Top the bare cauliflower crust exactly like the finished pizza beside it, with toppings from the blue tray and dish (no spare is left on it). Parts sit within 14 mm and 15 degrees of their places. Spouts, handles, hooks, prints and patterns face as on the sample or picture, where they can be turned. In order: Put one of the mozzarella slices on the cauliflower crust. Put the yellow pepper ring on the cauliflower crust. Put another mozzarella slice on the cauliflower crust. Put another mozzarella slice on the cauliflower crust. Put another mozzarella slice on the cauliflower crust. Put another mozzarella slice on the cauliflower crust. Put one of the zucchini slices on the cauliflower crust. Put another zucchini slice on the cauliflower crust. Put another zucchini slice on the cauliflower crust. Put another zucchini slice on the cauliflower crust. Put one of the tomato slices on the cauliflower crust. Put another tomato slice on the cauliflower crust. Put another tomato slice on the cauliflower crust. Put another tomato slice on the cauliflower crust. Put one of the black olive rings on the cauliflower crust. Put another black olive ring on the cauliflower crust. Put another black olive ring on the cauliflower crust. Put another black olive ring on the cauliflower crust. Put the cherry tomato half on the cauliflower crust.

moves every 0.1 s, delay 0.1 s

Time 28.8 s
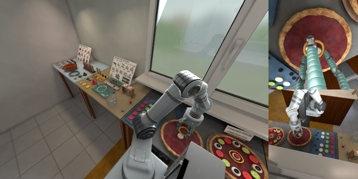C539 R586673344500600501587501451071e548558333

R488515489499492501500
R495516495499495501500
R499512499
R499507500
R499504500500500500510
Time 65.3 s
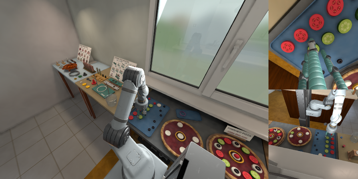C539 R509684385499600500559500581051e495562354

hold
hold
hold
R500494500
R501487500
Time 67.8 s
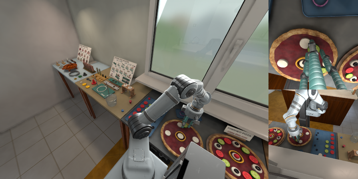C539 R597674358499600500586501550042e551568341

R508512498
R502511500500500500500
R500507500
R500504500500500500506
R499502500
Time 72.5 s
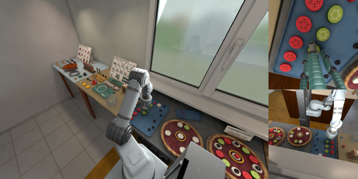C539 R518685397499600500586500550042e501568361

R500500500500500500509
hold
hold
R500494500500501500500
R501486498
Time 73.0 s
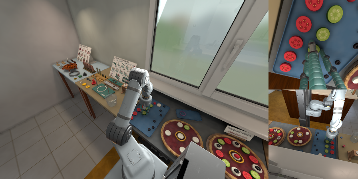C539 R518685397499600500587500550042e501568361

R505478492500505500500
R511474483500509500500
R520477471499513500500
R526485461499514500500
R529492456499515500500
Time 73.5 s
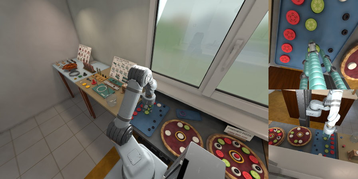C539 R524673387500600501593500536042e501560353

R529497454499516500500
R529500453499518500500
R530501453499518500500
R530500453499518500500
R530500453499519500500
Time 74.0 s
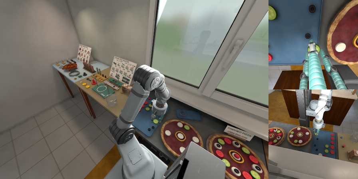C539 R540672363499600501600501506042e509555339

R530500453499519500500
R530501453499518500500
R530501454498517500500
R529502454498517500500
R528504457499516500500
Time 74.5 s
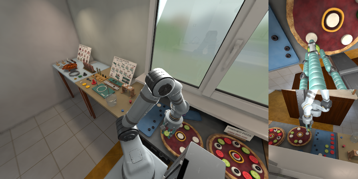C539 R556672338499600501596501473042e519554329

R525506462499514500500
R518509472499512499500
R512511482499509499500
R505512492499505499500
R502511498
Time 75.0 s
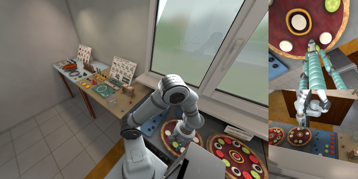C539 R566677322499600500588501452042e530556322

R500508500
R499505500500500500510
R499502500501500500506
R500501501
R501500500500500500500
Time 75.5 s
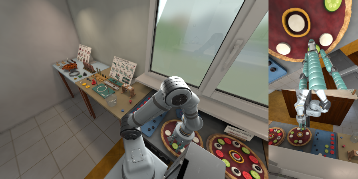C539 R566680322500600500587501451048e533558321

hold
R500500500
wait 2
R500494500
R500488502500500500503
R496485510500498500500
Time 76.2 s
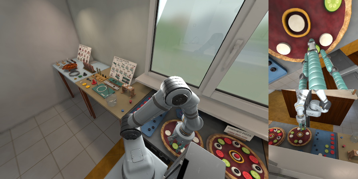C539 R566679322499600500587501451048e532558321

R491486520500497500500
R485489533500494500500
R481493543500491500500
R478497549500489500500
R478498550500487500500
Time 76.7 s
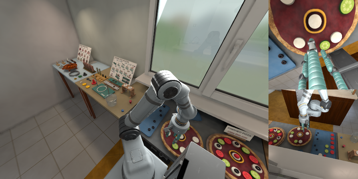C539 R560673335500600500591500459051e523554327

R478499550501485500500
R478500550501484500500
R478501551501483501500
R478500550501483501500
R478500550501482500500
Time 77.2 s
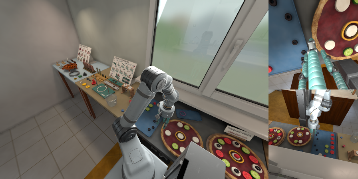C539 R548672362500600499599500485051e515556340

R478500550501483500500
R478501550501484500500
R479502550501485500500
R479504550501486501500
R480507548502489501500
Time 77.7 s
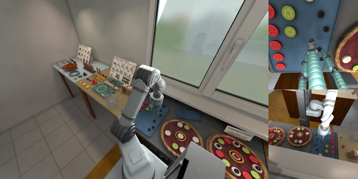C539 R536672389500600499599500516051e509561354

R483512541502491500500
R487516531501494500500
R493516518501497500500
R499513507
R501507501
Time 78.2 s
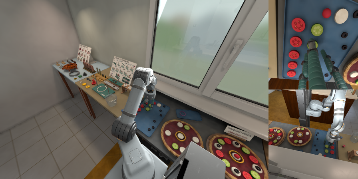C539 R528679407500600499595500531051e507570366

R501502499
hold
hold
hold
hold
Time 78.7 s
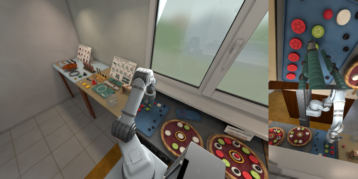C539 R528681408500600500595500530051e507571367

R500505500e499505501
R500510500e499508502
R499510500
R500507501500500500490
R500505500
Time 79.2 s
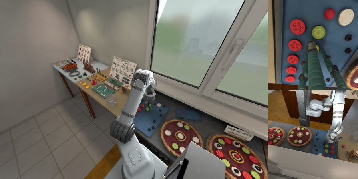C539 R528684408500600500595500530051e507573368

hold
hold
hold
R500500500500500500497
hold
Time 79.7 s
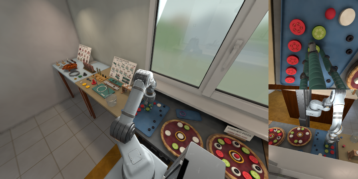C539 R528685408500600500595500530042e507574368

R500500500500500500496
R500500500500500500509
hold
R500496500
R500490500
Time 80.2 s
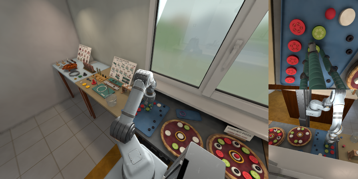C539 R528685408500600500595500530042e507574368

R503483496
R508476489500501500500
R516475479500503500500
R525480467500506501500
R530489460500507501500
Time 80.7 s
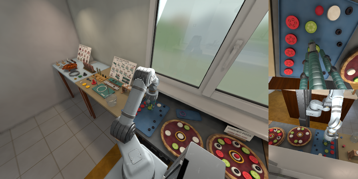C539 R532674402500600501596500528042e508567362

R532495457499508500500
R532498456499509500500
R532500456499510500500
R532501456499509500500
R533501456499509500500
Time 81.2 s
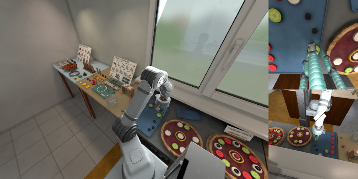C539 R550672378499600501599501511042e516561349

R531503458499508500500
R528505462499507500500
R523507469499506499500
R515510478499504499500
R508512488
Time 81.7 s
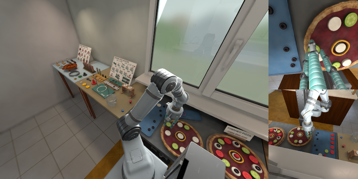C539 R564675359499600501600501498042e527560340

R503512496
R501510499
R500506500500500500500
R500503500500500500510
R500502500500500500506
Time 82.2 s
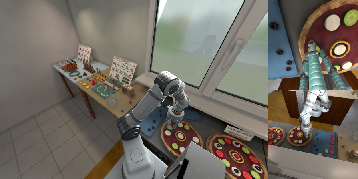C539 R566680357500600500600500498042e531562340

hold
hold
hold
hold
hold
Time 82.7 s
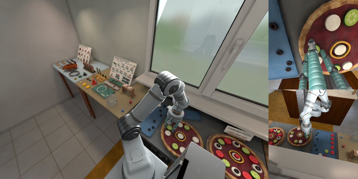C539 R566680357500600500600500498048e531563340

hold
R500494500
R499488501500499500500
R491484504500493500500
R481485507500486500500
R469489511500483500500
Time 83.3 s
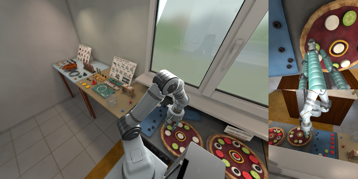C539 R564676357500600500600500502048e528560339

R460493514500482500500
R456496515500482500500
R455498516500482501500
R455499516500482501500
R456500516500482501500
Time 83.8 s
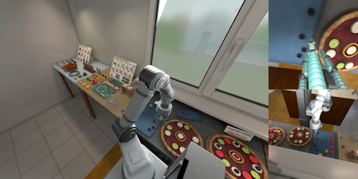C539 R544672364500600500594500534048e513555340

R455500516500482500500
R455500516500482500500
R455500516500482501500
R456500516500482501500
R456500516500482501500
